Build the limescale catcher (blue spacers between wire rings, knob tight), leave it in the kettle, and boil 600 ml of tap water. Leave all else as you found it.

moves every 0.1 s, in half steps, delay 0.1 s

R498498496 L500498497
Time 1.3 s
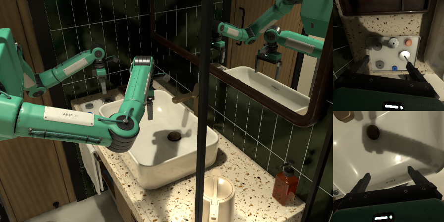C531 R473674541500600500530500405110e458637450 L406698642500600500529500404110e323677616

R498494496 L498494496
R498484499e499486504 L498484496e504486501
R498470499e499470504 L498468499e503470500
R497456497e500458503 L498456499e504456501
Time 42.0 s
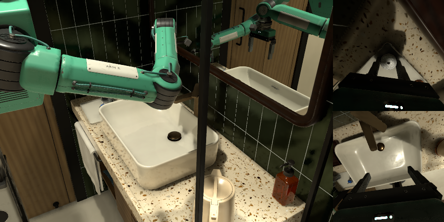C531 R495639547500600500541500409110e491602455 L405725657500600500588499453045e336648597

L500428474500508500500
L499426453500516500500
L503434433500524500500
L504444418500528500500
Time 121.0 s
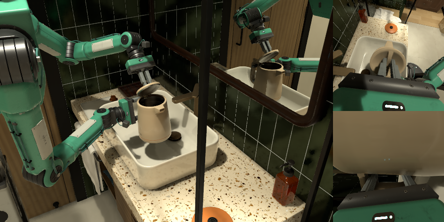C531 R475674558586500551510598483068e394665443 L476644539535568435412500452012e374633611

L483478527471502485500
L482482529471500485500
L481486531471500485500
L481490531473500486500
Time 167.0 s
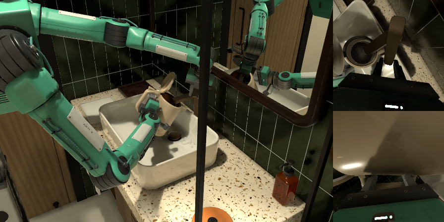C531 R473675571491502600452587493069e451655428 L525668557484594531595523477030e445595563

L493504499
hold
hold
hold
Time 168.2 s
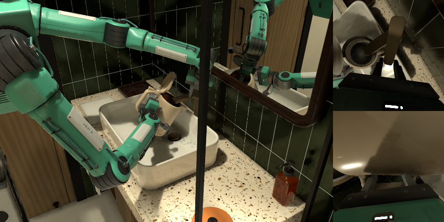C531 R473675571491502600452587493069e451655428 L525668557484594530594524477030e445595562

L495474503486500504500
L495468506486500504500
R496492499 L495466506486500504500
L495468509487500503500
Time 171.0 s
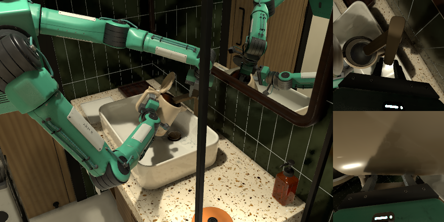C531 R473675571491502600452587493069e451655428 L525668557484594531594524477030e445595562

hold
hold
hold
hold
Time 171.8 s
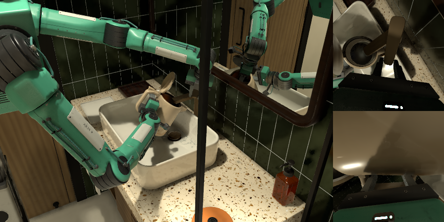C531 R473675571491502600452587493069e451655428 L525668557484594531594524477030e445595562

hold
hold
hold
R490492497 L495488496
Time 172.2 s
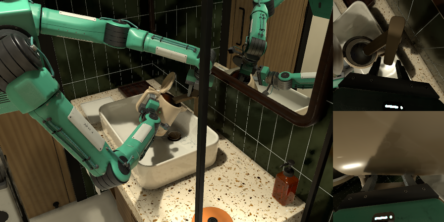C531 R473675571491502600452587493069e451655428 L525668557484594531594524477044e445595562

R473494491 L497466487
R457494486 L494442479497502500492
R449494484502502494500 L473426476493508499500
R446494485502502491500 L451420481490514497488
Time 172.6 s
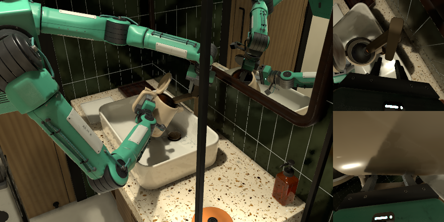C531 R466675569491502600452588494069e447657424 L524658553485594530594523474036e444592568

R437498485501504483500 L430420488485518496500e465480608
R436500484502508476500 L418424490483520496490
R446500485498516470500 L412424491483520496500
R467494486497522469500 L412424488483520496492
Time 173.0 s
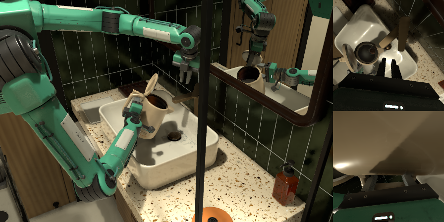C531 R455677565499504600464593496069e438661419 L509643551492597521590516459016e435588591

R486490489495526471500 L413424487481522498500e453470578
R499492492494528472500 L413428487481522498494e455456572
R508490493493530474500 L407436494484518497500e445470571
R511490493494530475500 L398452502486516499500e438492568
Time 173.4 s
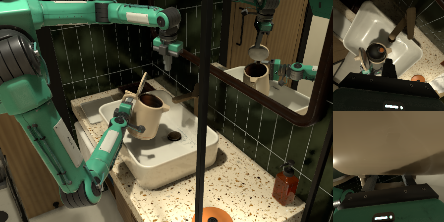C531 R454676563521507598480598497069e428664417 L491628550498599510583508445000e424582607

R512490494494532475500 L392468513488514498500e430500567
R513490493492532475500e423518525 L388482521490510500500
R516488493492532475500e426512531 L387490525492508501500
R518486494492530475500e427508536 L392500526493508499500
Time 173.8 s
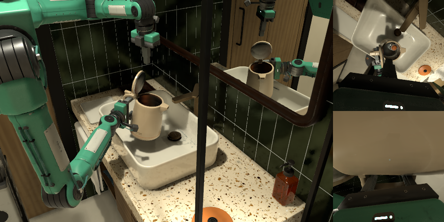C531 R458675562544507589494600495069e412667421 L469623554500600503578502438000e408582621

R516488493492530475500e436504538 L408522521494508501500
R516488493492528478500e453500536 L432542512
R512490494494522482500 L475560493499502502500
R509492495494516485500 L517562473
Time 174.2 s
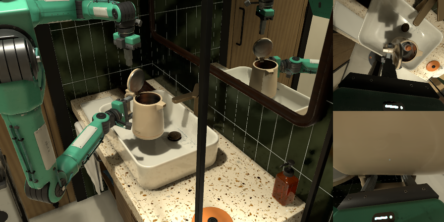C531 R462674561562504578504600491069e400667428 L455631557500600500576500435000e396587627

L549548452
L560530441
L560532441
L553546447
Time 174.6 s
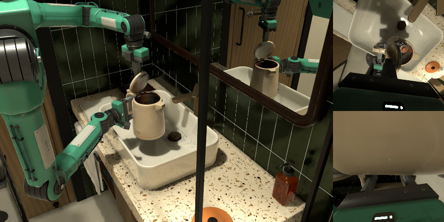C531 R463674561565503576506599491069e400667429 L467640547499600500576501435000e408592618

L542560457
L532568467
L520562478
L510552488e507520485
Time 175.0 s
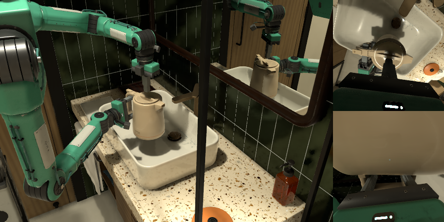C531 R462674561565503576506599491069e400667429 L475654540499600500576500435000e414600610

L502538494
L498528496
L497516497
L497510497
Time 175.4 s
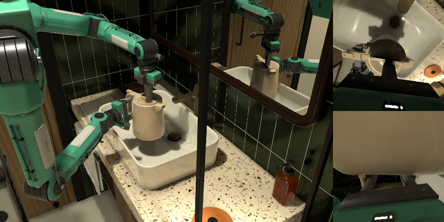C531 R462675561565504576504600492069e400667429 L475659539500600500576500435000e414602610

hold
hold
hold
hold
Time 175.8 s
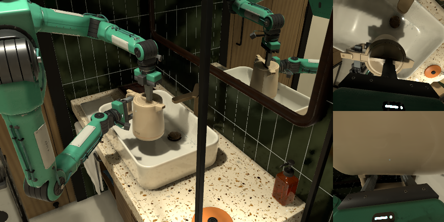C531 R462674561565503576503600493069e399667429 L476660539500600500576500435000e414602609

hold
hold
hold
hold
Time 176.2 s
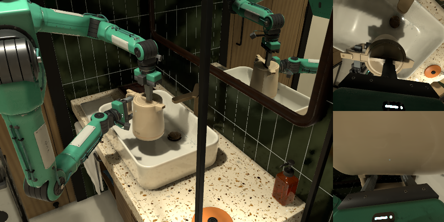C531 R462674561565503576503600493069e399667429 L476660539500600500576500435000e414602609

hold
hold
L496480499
R501488493 L493454499500500500529
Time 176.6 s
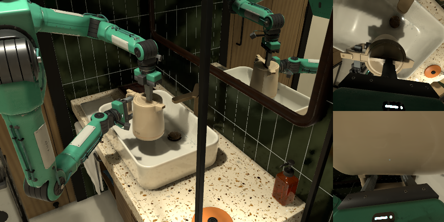C531 R462674561565503576504600493069e400667429 L475659539500600500576500435000e414601610

R510482472 L487426503
R521474445 L475416508500500500540
R533464421 L463422517500500500540e485460529
R538466408 L457436519500500500540
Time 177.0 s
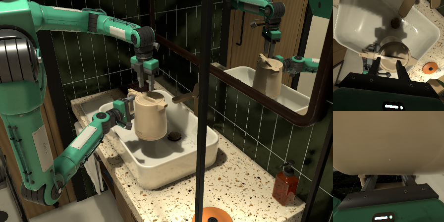C531 R467670552565503576505599491069e399668421 L471644542500600499576499435066e412594614

R543470401495498491500 L462452518502500501539
R549476401496496492500 L473468511
R551486402496494492500 L486484504
R552490401 L494494501500500500500
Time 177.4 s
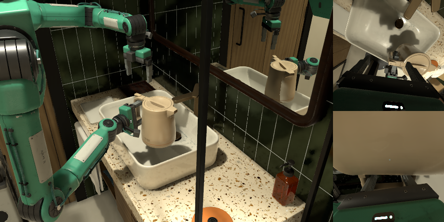C531 R477666532563503578505600492069e407665402 L466637545500600500576500435105e409591618

R548492402495496491500 L497498497
R546492401495496491500
R548492402495494491500
R547492404e488476444
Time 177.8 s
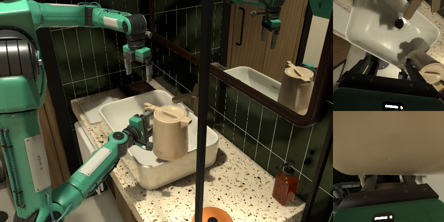C531 R487666512559503580506600492069e410659385 L466637545500600500576500435105e409591618

R549494401493496492500e471484459
R548496402493496492500e463488473
R548492402495496491500e469490481
R547494404
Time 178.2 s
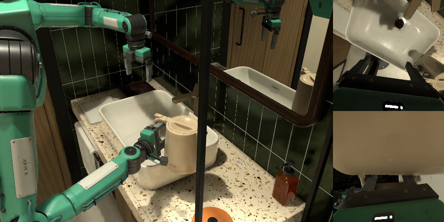C531 R498666492556503583506599492069e403656378 L466637545500600500576500435105e409591618

R548492402496498492500
R549492404495496493500
R549494404493496492500
R548494405495498491500e514488480
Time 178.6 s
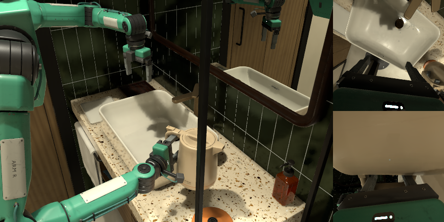C531 R509666472553503585506600493069e402653373 L466637545500600500576500435105e409591618

R543508409495498491500
R538528418495496491500
R526554442
R515570469496500492500
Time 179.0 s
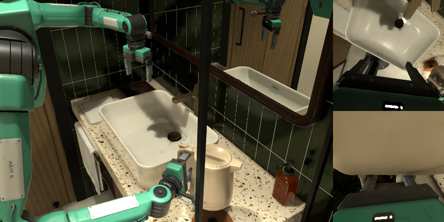C531 R518673455550503586507599493069e404653374 L466637544500600500576500435105e409591618

R502564491
R497542500
R496516502
hold
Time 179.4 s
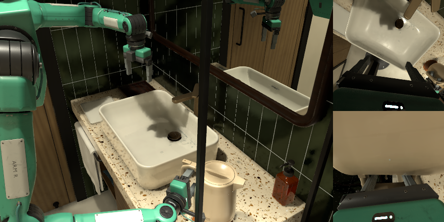C531 R519685454550502586507600493069e404657380 L466637545500600500576500435105e409591618

hold
hold
R496492502
hold
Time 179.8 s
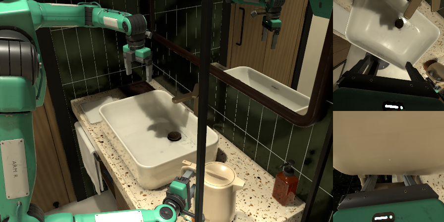C531 R519685453551503586507600493069e404657380 L466637545500600500576500435105e409591618

hold
hold
hold
hold
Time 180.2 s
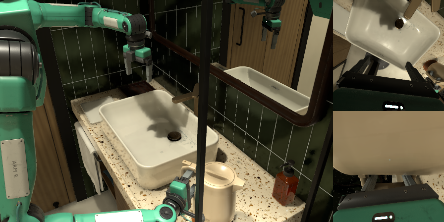C531 R519685454551503586507600493069e404657380 L466637545500600500576500435105e409591618

L495498503
hold
hold
hold
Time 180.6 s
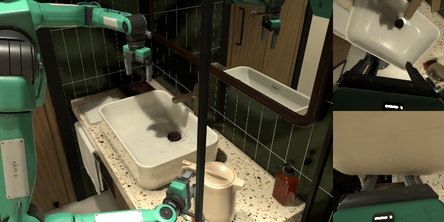C531 R519685454551503586507600493069e404657380 L466637545500600500576500435105e408591618

hold
hold
hold
hold
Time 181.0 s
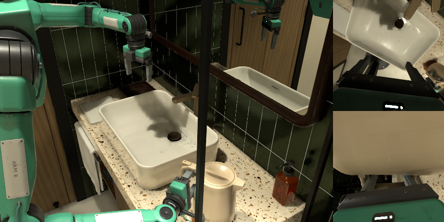C531 R519685454551503586507600493069e404657380 L466637545500600500576500435105e408591618

hold
hold
hold
hold
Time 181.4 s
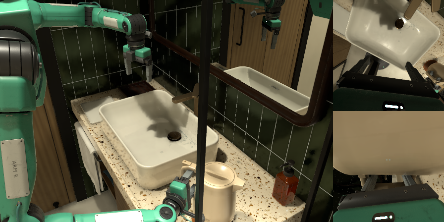C531 R519685454551503586507600493069e404657380 L466637545500600500576500435105e408591618

hold
hold
hold
hold
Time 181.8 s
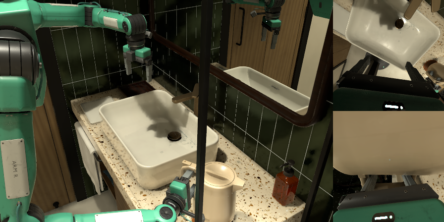C531 R519685454551503586507600493069e404657380 L466637545500600500576500435105e408591618

hold
hold
hold
hold
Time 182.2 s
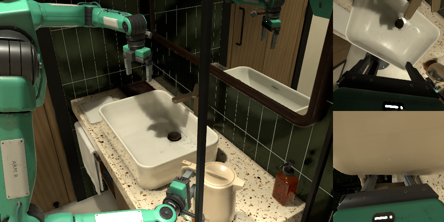C531 R519685454551503586507600493069e404657380 L466637545500600500576500435105e408591618

hold
hold
hold
hold
